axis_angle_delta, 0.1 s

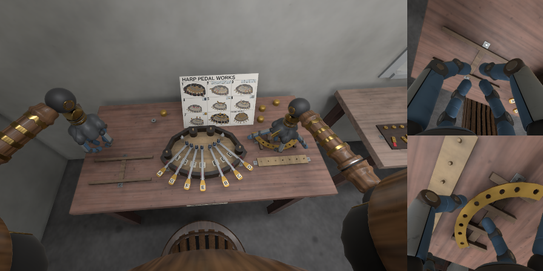R 565 -431 56, -4 2 -100, 96 -27 -4, 45, tips 0 -33 179, 146 0 158, 0 32 179, -146 0 157. L 552 422 197, 0 0 -100, 96 -29 0, 27, tips 0 23 179, 23 0 179, 0 -23 178, -24 0 179. Base. Head -4 58. Camera 104 -5 934, 52 -4 -85, -8 -100 0

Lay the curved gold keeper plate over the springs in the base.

right position: -0.1 -0.2 -1.2; rotation: -0.70 0.16 -0.69 0.7; gripper: 4.6; thumb: 0.0 0.0 0.0; index: 0.0 0.0 0.0; middle: 0.0 0.0 0.0; ring: 0.0 0.0 0.0
left gripper: 2.8; thumb: 0.0 -0.1 0.0; index: 0.0 0.0 -0.1; middle: 0.0 0.0 0.0; ring: 0.1 0.0 0.0
base: 0.0 0.0 0.0
